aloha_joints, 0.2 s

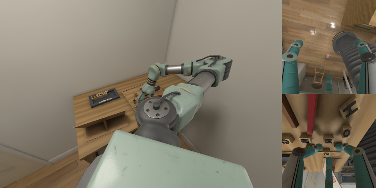R joints 83 129 -101 121 -96 74 36, 154 -522 911, 24 27 -93, -34 92 18, 41, tips 0 -29 147, 25 14 146, -24 14 146. L joints 104 39 -83 114 -117 124 -55, 423 160 1088, 0 0 -100, 0 -100 0, 142, tips 0 82 147, 71 -41 147, -71 -41 147. Torso joints 372. Base. Head -74 43. Camera 46 -82 1412, 20 -70 -68, -96 -27 0
[1.811, 0.676, -1.452, 1.996, -2.035, 2.155, -0.965, 1.00, 0.000, 0.082, 0.147, 0.071, -0.041, 0.147, -0.071, -0.041, 0.147, 1.449, 2.244, -1.771, 2.109, -1.673, 1.283, 0.629, 0.29, 0.000, -0.029, 0.147, 0.025, 0.014, 0.146, -0.024, 0.014, 0.146, 0.372, 0.000, 0.000, 0.000, -1.292, 0.751]

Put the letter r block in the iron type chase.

[1.811, 0.677, -1.451, 1.997, -2.035, 2.155, -0.965, 1.00, 0.000, 0.082, 0.147, 0.071, -0.041, 0.147, -0.071, -0.041, 0.147, 1.454, 2.239, -1.791, 2.104, -1.678, 1.268, 0.632, 0.29, 0.000, -0.029, 0.147, 0.025, 0.014, 0.146, -0.024, 0.014, 0.146, 0.372, 0.000, 0.000, 0.000, -1.292, 0.751]
